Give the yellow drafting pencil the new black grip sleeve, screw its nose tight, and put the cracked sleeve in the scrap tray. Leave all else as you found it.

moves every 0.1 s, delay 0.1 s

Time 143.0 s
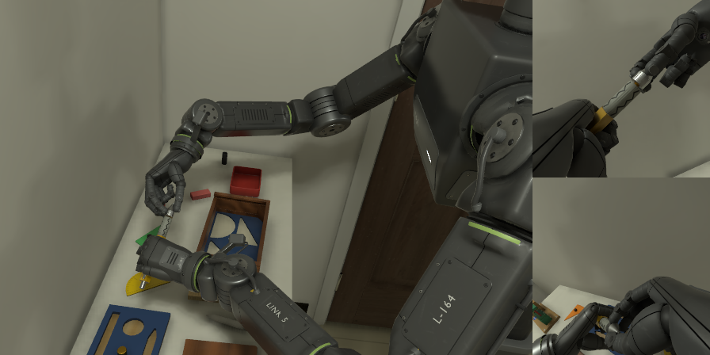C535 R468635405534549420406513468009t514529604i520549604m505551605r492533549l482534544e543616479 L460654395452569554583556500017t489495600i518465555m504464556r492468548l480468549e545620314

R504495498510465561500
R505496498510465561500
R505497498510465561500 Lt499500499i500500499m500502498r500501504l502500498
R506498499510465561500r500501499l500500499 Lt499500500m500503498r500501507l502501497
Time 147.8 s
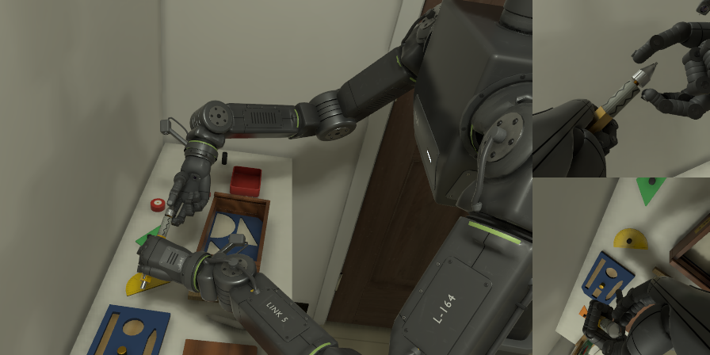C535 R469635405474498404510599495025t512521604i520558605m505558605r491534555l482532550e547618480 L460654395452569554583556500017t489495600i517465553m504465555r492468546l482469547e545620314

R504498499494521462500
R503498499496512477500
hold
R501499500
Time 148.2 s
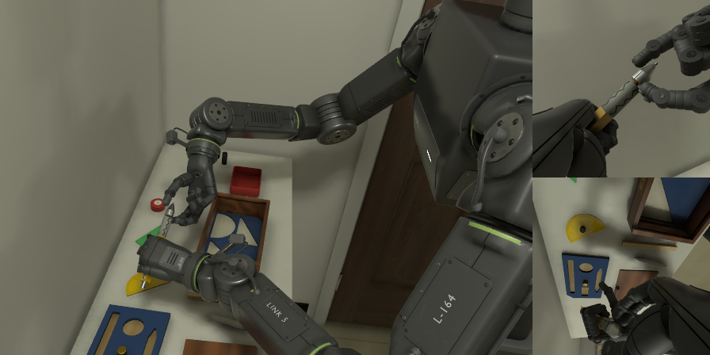C535 R469635405452507412548585480025t512521604i520558605m505558605r491534555l482532550e547619477 L460654395452569554583556500017t489495600i517465553m504465555r492468546l482469547e545620314

R501500500500501500500
hold
hold
R501499501t500502500i500498500m500498500
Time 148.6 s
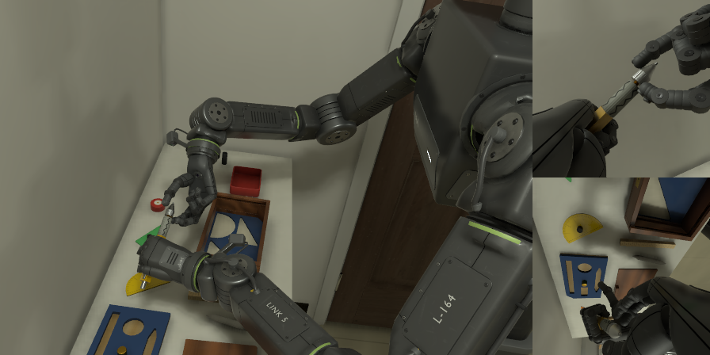C535 R469635405451507413549585479025t512521604i520558605m505558605r491534555l482532550e547619477 L460654395452569554583556500017t489495600i517465553m504465555r492468546l482469547e545620314

R501499501500499501500t500504500i500496500m500495500
R501499501501499502500
R501499500501499503500t500504500i500496500m500495500
R500499500501496508500t500503500i500496500m500495500
R500500501502491516500t500503500i500496500
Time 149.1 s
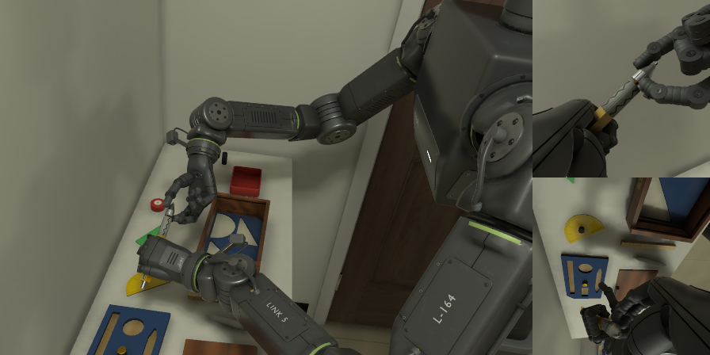C535 R469635405452507412548586481017t512524604i520554605m505553605r491534555l482532550e547619477 L460654395452569554583556500017t489495600i517465553m504465555r492468546l482469547e545620314

R499500502505482532500t500503500m500498500
R497500502508474547500t500503499i500499499m500499499
R496500502510468556500t501507498i499498499m500497498r500500498l500500498
R496500501510466560500t501509497i499496499m500496498l501500498e495494507
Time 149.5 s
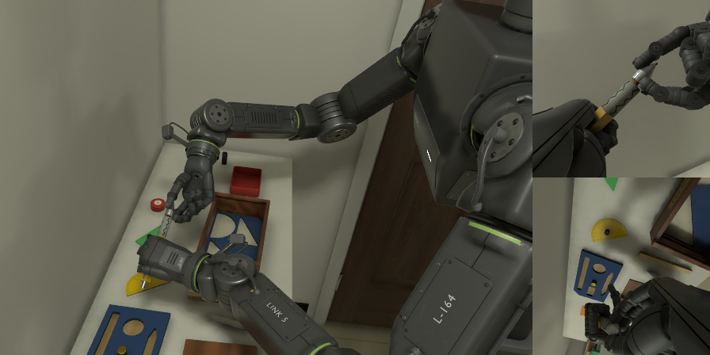C535 R469635405469499405519598493012t513527604i520551605m505551605r491534555l482532550e547619479 L460654395452569554583556500017t489495600i517465553m504465555r492468546l482469547e545620314

R496499501510466561500t501509497i499495499m500495498r500500498
R497497500510466561500t500510497i499495498r500500498l501500498
R497496499510466561500t500511497i499495498m499495498r500500498
R498496499510466562500t500512496i499494498m499493497r500500498l500500498
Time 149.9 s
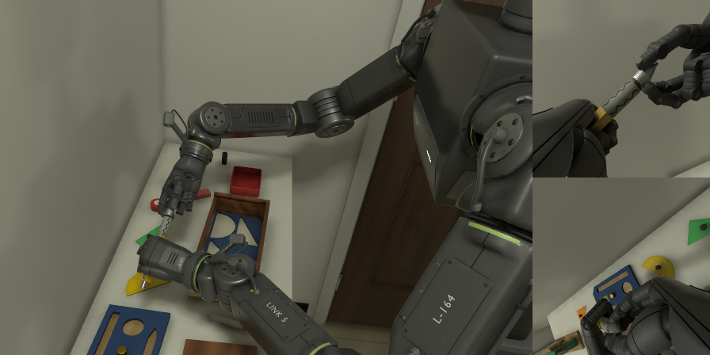C535 R468635405510506401448585500010t513528604i520550605m506550605r491534553l483532548e546617481 L460654395452569554583556500017t489495600i517465553m504465555r492468546l482469547e545620314

R499496498510466562500r500500498l500500498
R500495498511466561500r500500498
R501495498511466561500
R501495498510465561500i499494498r500501498l500501498
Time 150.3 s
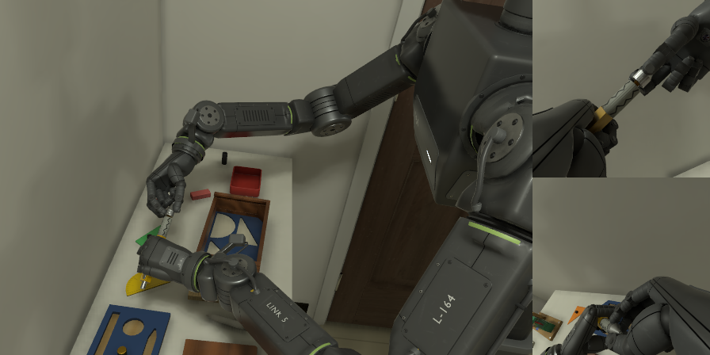C535 R468635405533539414407529477009t513529604i519550605m505550605r492534550l482532546e544616480 L460654395452569554582557500017t489494600i517465553m504465555r492468546l482469547e545620314

R503495498510465561500
R504496498510465561500
R505497498510466562500
R505497498510465561500t500507498i500496499m500496499r500501498l500501499
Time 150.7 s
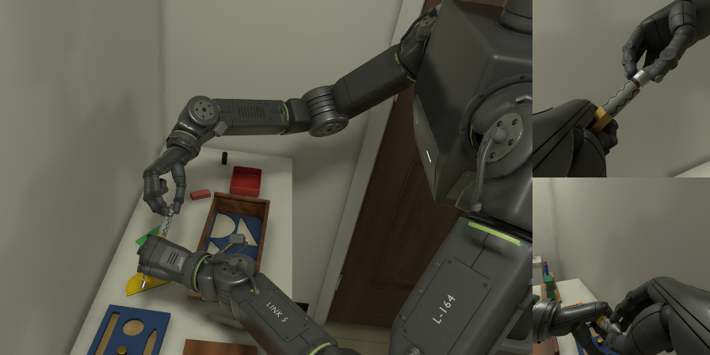C535 R468635405522574436427470439009t513529604i520550605m505550605r492535548l482533544e542615478 L460654395452569554583556500018t489495600i517465553m504465555r492468546l482469547e545620314

R506498499510465561500t500509497i499495498m500495498
R506499499511465561500t500511497m500494498
R506500500510465561500t500512496i499494498l500501500
R506501501510465561500e500498505
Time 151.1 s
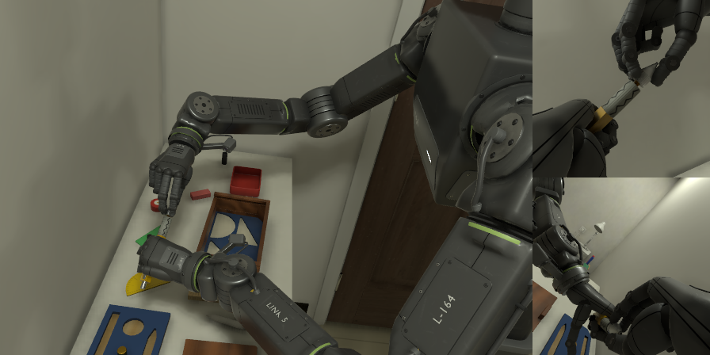C535 R468634405484586451493449414009t513528604i520550605m505549605r492536547l482534543e541615477 L460654395452569554582557500017t489495600i517465553m504465555r492468546l482469547e545620314

R505502501510466561500e500498506
R505503501510466561500t501512496i499493498m500493497
R504504502510465561500
R503504502510466559500
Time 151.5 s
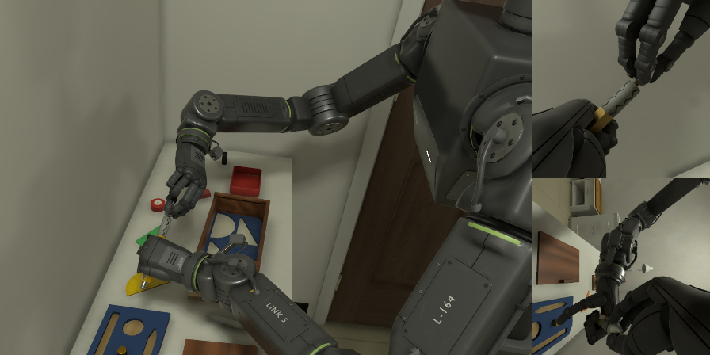C535 R469635405446566448557483420008t512529604i520550605m505550605r492536547l481535543e542615479 L460654395452569554583556500017t489495600i517465553m504465555r492468546l482469547e545620314

R502503502509471550500
R501502501507479538500
R501501501504487523500
hold
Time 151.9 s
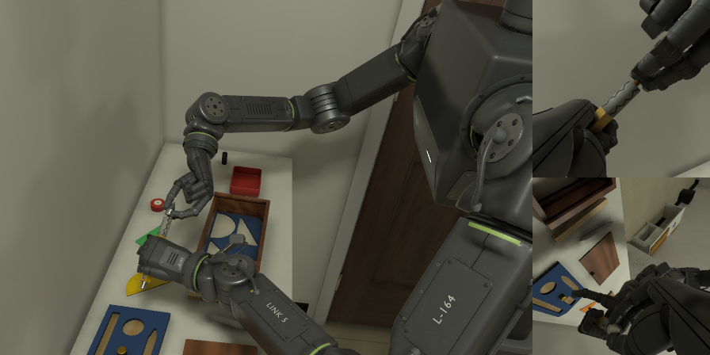C535 R469635405436535432576536447008t512529604i520549605m505549605r492536547l481535543e543615481 L460654395452569554582557500017t489494600i517465553m504465555r492468546l482469547e545620314

hold
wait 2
Rt501506498i499497499m500496498
R501499500499501498500t501500500i500499500m500499500
R501499499499505492500t500499500i500501500m500501500
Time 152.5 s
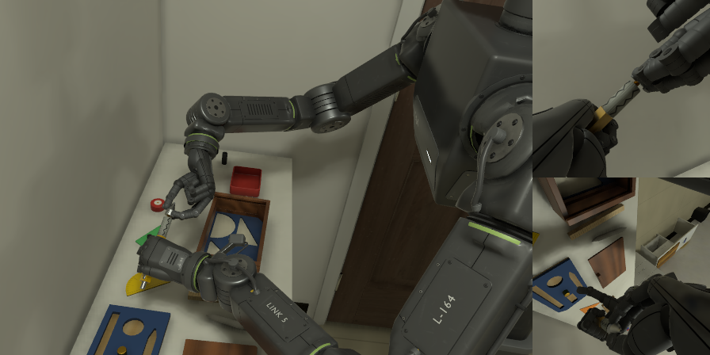C535 R469635405436531429575544452008t512529604i520549605m505549605r492536547l481535543e543615482 L460654395452569554582557500018t489495600i517465553m504465555r492468546l482469547e545620314

R501498499497509484500t500499500i500502500m500502500
R500497498495518469500t500499500i500503500m500503500
R500496498492526455500t500498500i500503500m500503500
R499495498491531446500t500494500i500506500m500508500r500500502l501499502
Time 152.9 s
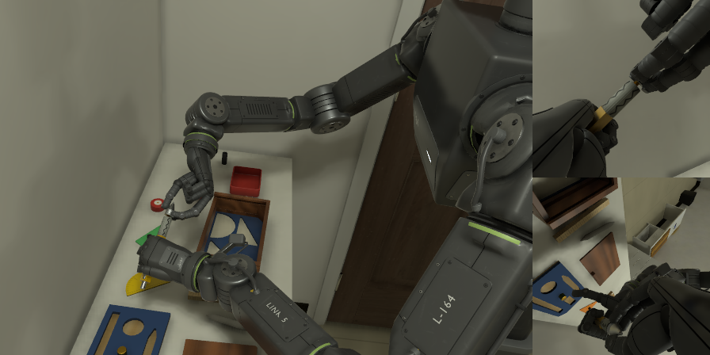C535 R469635405436540435576528442012t512526604i520551605m505551605r492536547l481535543e543615481 L460654395453569554583556500017t489495600i517465553m504465555r492468546l482469547e545620314

R499495498490533442500t500495500r500499503l501498503
R498496499490533441500i500504500m500504500r500498506l501498505e495498495
R497496499490533441500t501498500l500500503
R496497500490533441500r500500503l500500502
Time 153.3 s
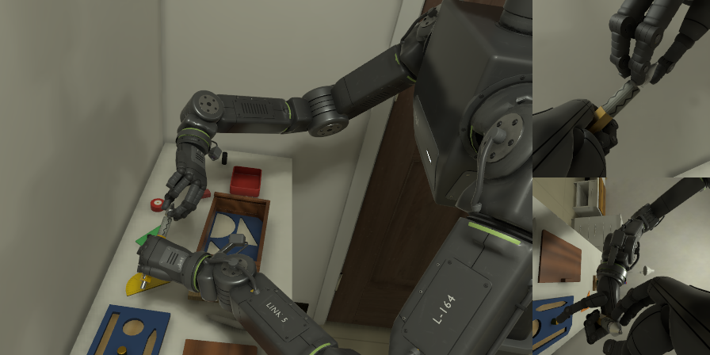C535 R468635404453572450547472416024t512521604i520557605m505559605r492535550l482533546e542615478 L460654395452569554583556500017t489495600i517465553m504465555r492468546l482469547e545620314

R496498501490533442500r500500503l500500501
R497500501488534442500r500500502l500500501
R498501502485535443500l500500501
R498501502481537445500r500500501l500500501
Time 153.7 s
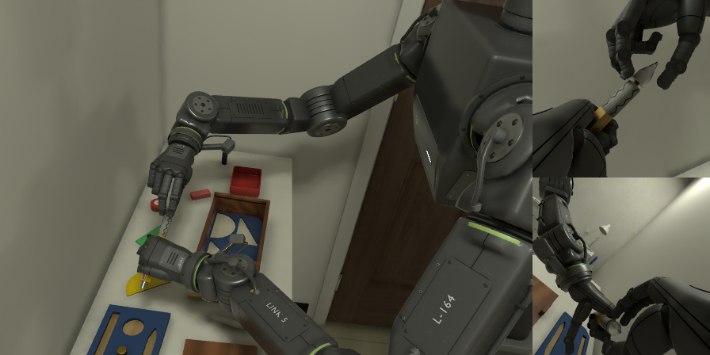C535 R468635405491586449480448417025t513521604i520558605m505558605r492534554l482533548e541615477 L460654395452569554583556500017t489494600i517465553m504465555r492468546l482469547e545620314

R499502503478540447500l500500501
R501503503479543449500
R503503503481546450500
R504502502484546451500
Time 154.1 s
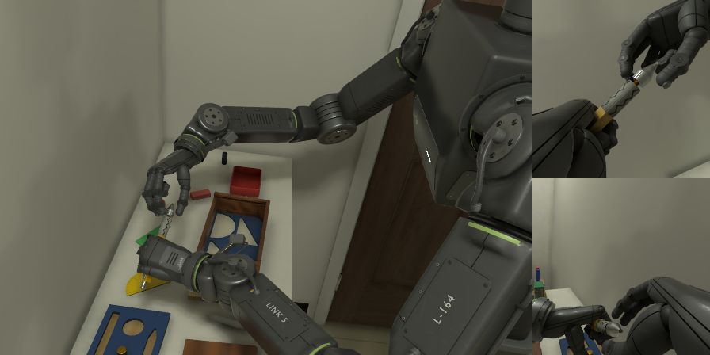C535 R468635405513566426417466455025t513520604i520558605m505558605r492534555l482533549e549620478 L460654395453569554583556500017t489495600i517465553m504465555r492468546l482469547e545620314

R504500500487546452500l501499501
R503499499491547452500
R502499500495548451500e506513463
R502498501499542456500e489501478
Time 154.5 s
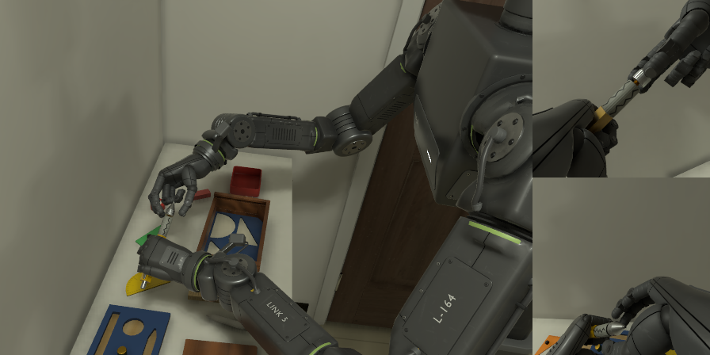C535 R469635404500547412402520510025t513520604i520558605m505558605r492534555l482533550e558626475 L460654395452569554582557500017t489495600i517465553m504465555r492468546l482469547e545620314

R501498501501533465500e476490494
R501499501501520478500e478489502
hold
R501499501
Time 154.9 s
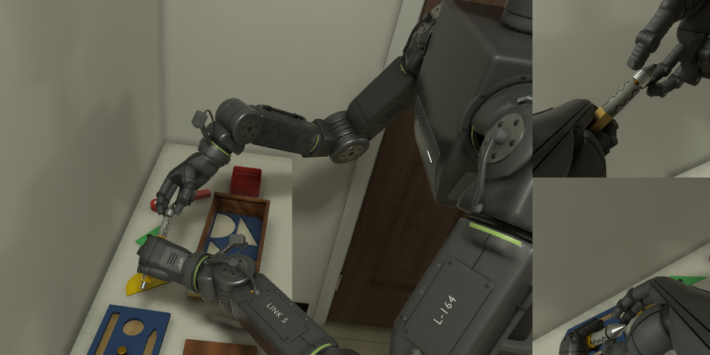C535 R468635404483548414433559546025t513520604i520558605m505558605r492534555l482532550e553625470 L460654395452569554583556500017t489495600i517465553m504465555r492468546l482469547e545620314

hold
hold
Rt500501500i500499500m500498500
R501500500499499501500t500507500i500496500m500495500
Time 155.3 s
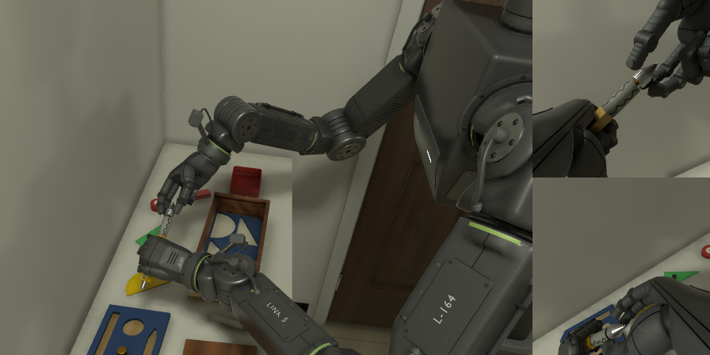C535 R468635405483548414436561547025t513520604i520558605m505558605r492534555l482532550e552624470 L460654395452569554583557500017t489495600i517465553m504465555r492468546l482469547e545620314

Rt500509500
R501500501500499502500t500504500i500496500m500495500
R501500501500499503500t500503500i500496500m500495500
R501500500501496507500t500502500i500496500
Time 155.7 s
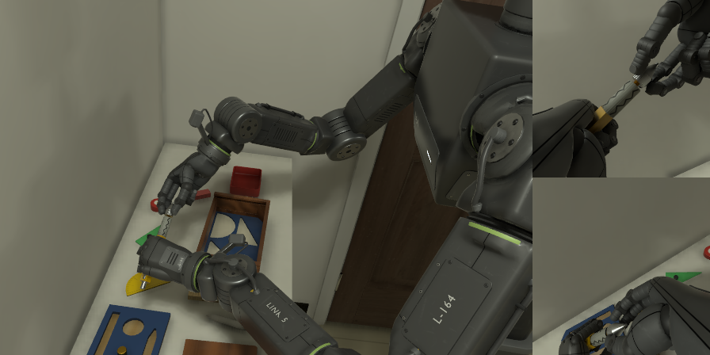C535 R468635405483548414435560546014t513527604i520553605m505553605r492534555l482532550e552625470 L460654395452569554583556500017t489495600i517465553m504465555r492468546l482469547e545620314

R501499500503489520500t500501500i499500500m500499500
R501499500505481534500t500507498i499499499m500498498r500500499l500501499
R502499501507476544500t501513495i499496498m500495497r500500497l500500498
R502499502507475547500t502516494i499494498m500494497e509491536
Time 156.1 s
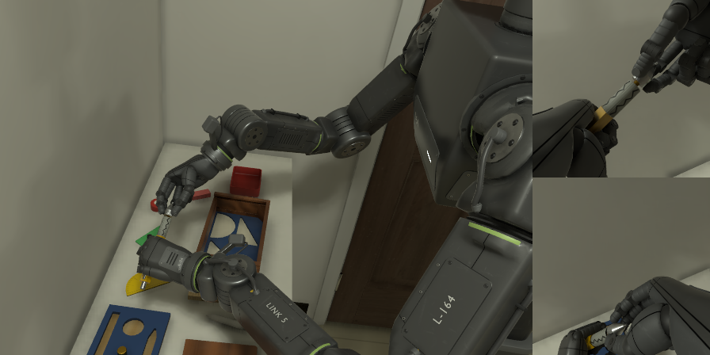C535 R468635404483548414415537537009t513528604i519551605m505550605r492534555l482533550e555625474 L460654395453569554583556500018t489495600i517465553m504465555r492468546l482469547e545620314

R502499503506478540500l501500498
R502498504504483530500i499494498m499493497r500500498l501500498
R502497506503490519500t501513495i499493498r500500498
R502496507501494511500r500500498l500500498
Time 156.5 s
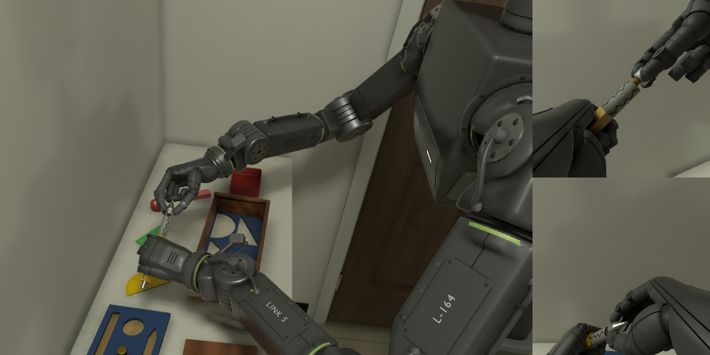C535 R469635405483548414401492514007t513531603i520551604m505550604r492534552l483533547e558621486 L460654395453569554583556500017t489494600i517465553m504465555r492468546l482469547e545620314

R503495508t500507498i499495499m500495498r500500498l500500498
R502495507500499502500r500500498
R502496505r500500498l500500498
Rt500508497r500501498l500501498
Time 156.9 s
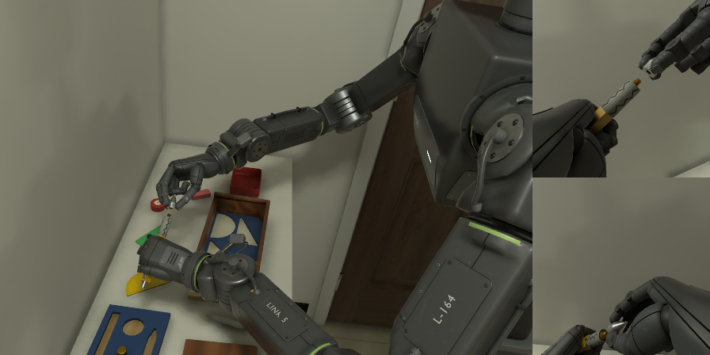C535 R469633408483548414402485511007t513530604i519550605m504549604r492534550l483533545e557618490 L460654395452569554583556500018t489495600i517465553m504465555r492468546l482469547e545620314

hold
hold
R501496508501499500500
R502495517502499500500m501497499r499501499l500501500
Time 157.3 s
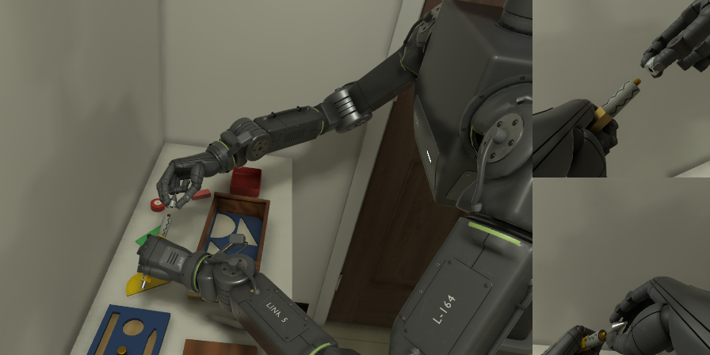C535 R469633408483548414402485511007t513530603i519550605m504549604r492535548l482534543e558618491 L460654395452569554583556500017t489495600i517465553m504465555r492468546l482469547e545620314

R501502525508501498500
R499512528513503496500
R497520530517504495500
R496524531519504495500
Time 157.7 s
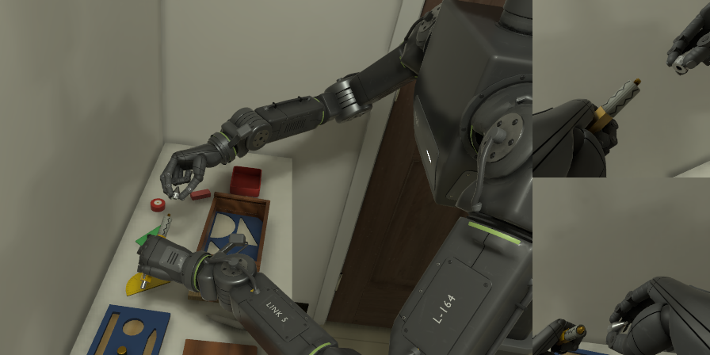C535 R469635417483557420401487511007t513530603i519550605m506549605r491535547l482535543e558615496 L460654395452569554583557500017t489495600i517465553m504465555r492468546l482469547e545620314

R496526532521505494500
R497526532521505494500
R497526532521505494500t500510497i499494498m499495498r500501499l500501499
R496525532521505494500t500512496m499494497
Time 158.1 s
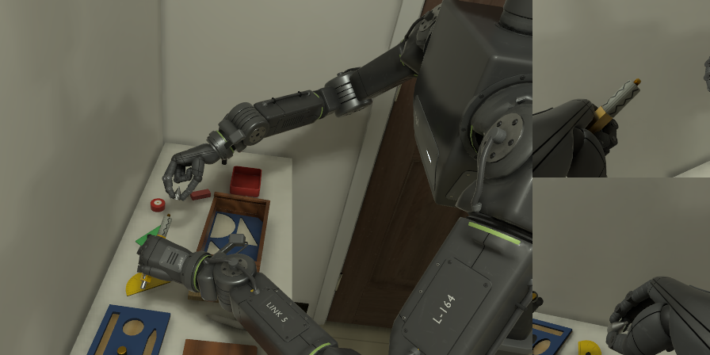C535 R468645429485576437401492514007t513530603i519550605m506549605r491535547l482535543e558612499 L460654395452569554583556500017t489495600i517465553m504465555r492468546l482469547e545620314

R496525532521505494500t500513495i499493497m499493497
R496526532521505494500e491495499
R496527531521505494500e491496498
R496526532521505494500e490497495
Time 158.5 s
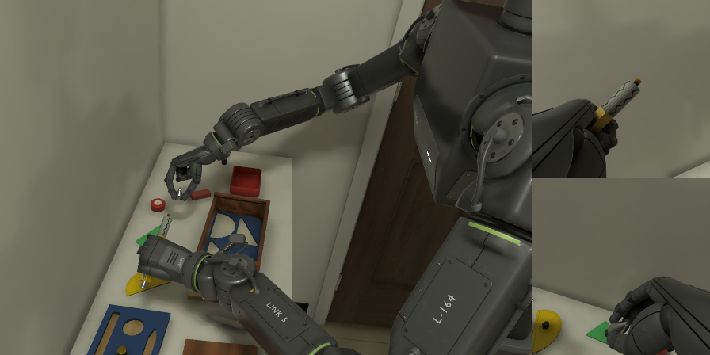C535 R467656441489591459402496519006t512531603i520550604m504549605r491536547l482536542e556611500 L460654395452569554583556500017t489495600i517465553m504465555r492468546l482469547e545620314

R496526531521505494500e490499493
R496527531521505494500e489500491
R495529531521505494500
R496532529519505495500
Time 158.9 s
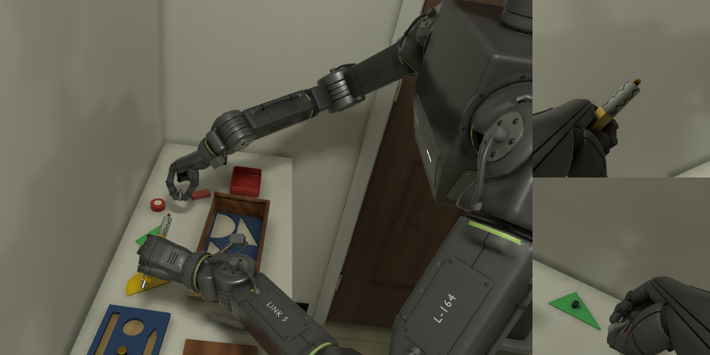C535 R466666454495599483403499524006t512531603i520550604m504549605r491536547l482536542e553610498 L460654395452569554583556500017t489495600i517465553m504465555r492468546l482469547e545620314

R497537521514504496500
R499540512508502498500
R500535504504501499500
R501526501
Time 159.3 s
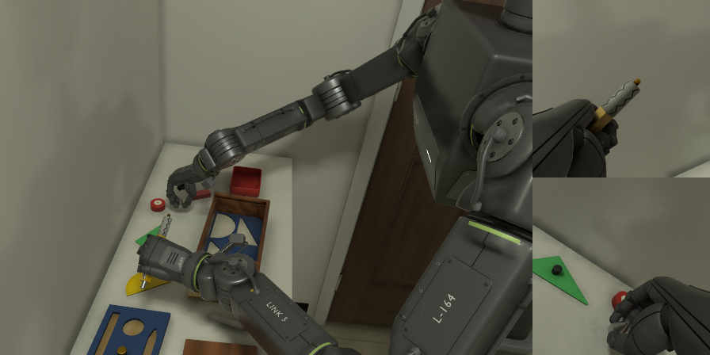C535 R465679461500600499404500528006t512531603i520550604m504549605r491536547l482536542e550612493 L460654395452569554583556500017t489495600i517465553m504465555r492468546l482469547e545620314

R501514500
Rt501509498m501495498
Rt500507498i499495498m501496498
hold
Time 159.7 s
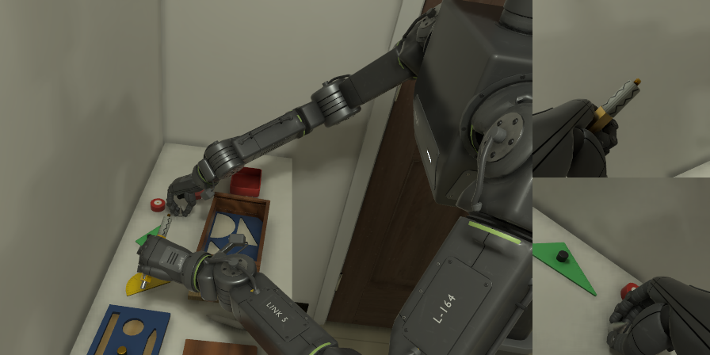C535 R464684462500600500404500528007t512530603i520550604m505549605r491536547l482536542e550615490 L460654395452569554583557500018t489495600i517465553m504465555r492468546l482469547e545620314

hold
Rt500504499i499498499m500498499
Rt500501500i500499500m500499500
Rt500499500i500501500m500501500
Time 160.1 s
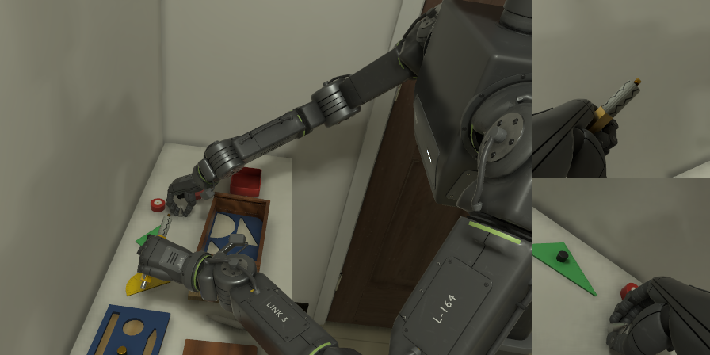C535 R465684461500600500404500528008t512530604i520550604m505550605r491536547l482536542e550615490 L460654395452569554583556500017t489494600i517465553m504465555r492468546l482469547e545620314

Rt500498500i500501500m500501500
Rt500497500i500502500m500502500
Rt500497500i500503500m500503500
Rt500491500i500508500m500509500r500499503l500499503
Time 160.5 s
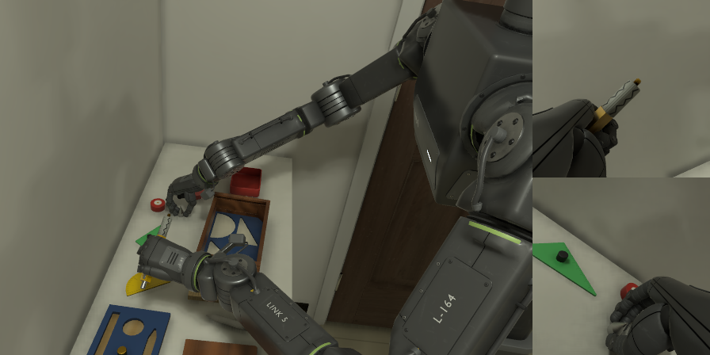C535 R465684462500600500404500528011t512528604i520552604m505551605r491536547l482536542e550615490 L460654395452569554583556500018t489495600i517465553m504465555r492468546l482469547e545620314

Rt500490500m500509500l500499502
Rt500489501i500504501r500498506l500499504
Rt500492501i500501501m500504501r500499503l501498505
hold
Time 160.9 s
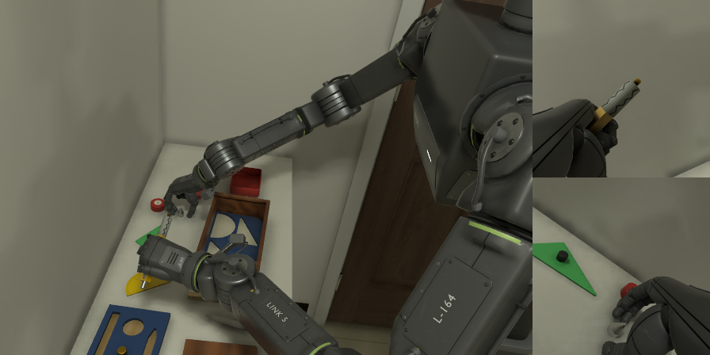C535 R465684462500600500404500528029t512518604i520559605m505560605r491534551l481534546e550615490 L460654395452569554583557500017t489495600i517465553m504465555r492468546l482469547e545620314

Rt501506500i500499500m500498500r500500503l501499503
R501495500t501516497i500496499m500494498r500500501l501500500
R501487500t502522495i499493498m500491497r500500498l500500498
R501473497498500501500t500498500i500502500m500500501r500500502l500500501
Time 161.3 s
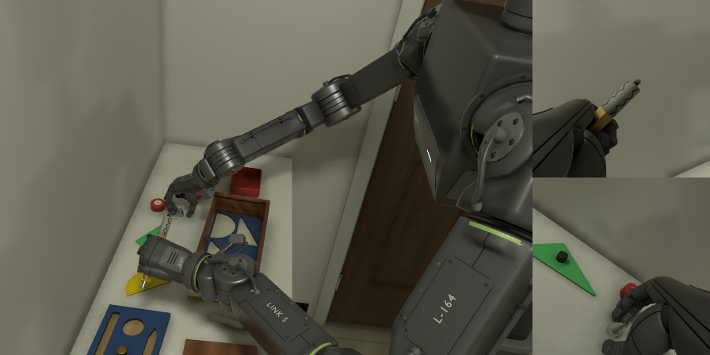C535 R465684462500600500404500528019t513525603i520556605m505557604r492534553l482533549e550614490 L460654395452569554583556500017t489495600i517465553m504465555r492468546l482469547e545620314

R502461493496499502500r500500502e501489517
R504456486491498503500t499488503m500505502l500500502e502488518
R505460477486497503500r500500502
R506466471481497504500
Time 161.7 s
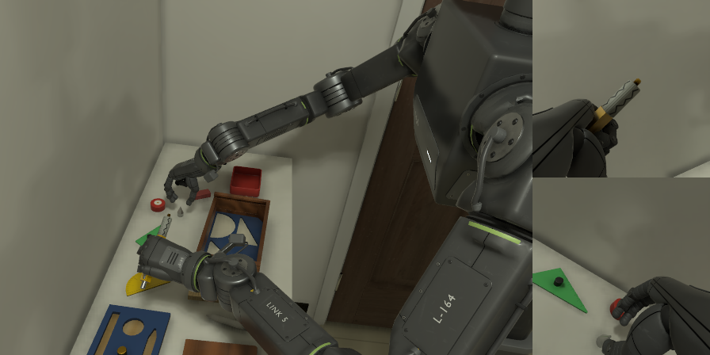C535 R465671458497600493404499527026t513520604i520559605m505559605r492534555l482533550e551611495 L460654395452569554582557500017t489495600i517465553m504465555r492468546l482469547e545620314

R506470468479497505500
R506471467478497505500
R506471467479496505500
R506471467479496505500
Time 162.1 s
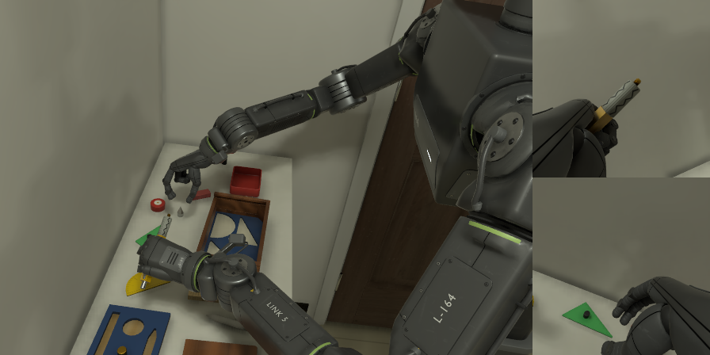C535 R466660446492595469403499523027t513520605i520559605m505559605r492534556l482533550e554611498 L460654395452569554583556500017t489495600i517465553m504465555r492468546l482469547e545620314

R506472467479496505500
R506472467478497505500
R506472467478497505500
R506472467478496506500e503504498
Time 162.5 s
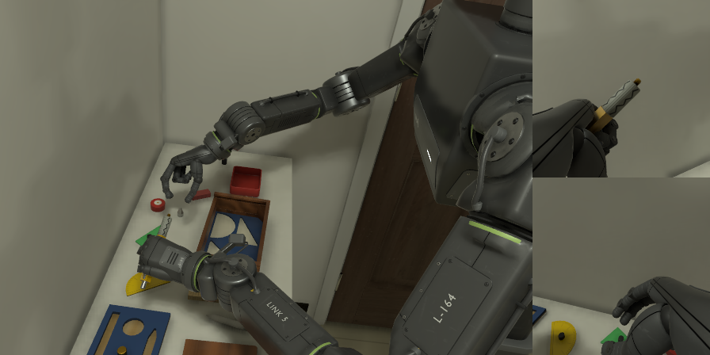C535 R467649433487583445402498519027t513520605i520559605m505559605r492534556l482533550e557612498 L460654395452569554583556500017t489495600i517465553m504465555r492468546l482469547e545620314

R506473467479496506500
R506473467479496505500
R506473467479497505500
R505477465480497505500
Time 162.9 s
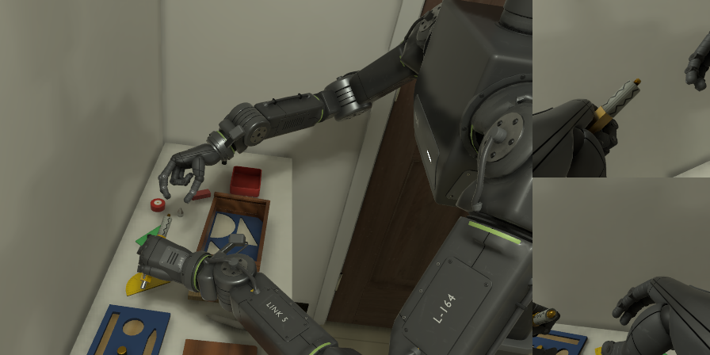C535 R469639421485565425401495516027t513520605i520559605m505559605r492534556l482533550e558614497 L460654395452569554583556500017t489495600i517465553m504465555r492468546l482469547e545620314

R503484463483497504500
R501495463488498503500
R499505466
R498510471
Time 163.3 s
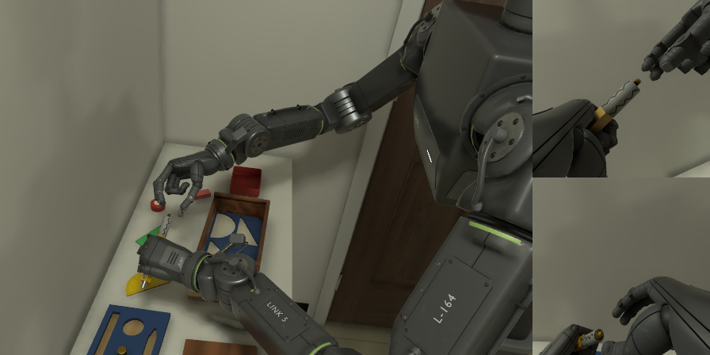C535 R469634407484549414401493514027t513520605i520559605m505559605r492534556l482533550e557618490 L460654395452569554583556500018t489495600i517465553m504465555r492468546l482469547e545620314

R498511477
R499508484
hold
R501502497
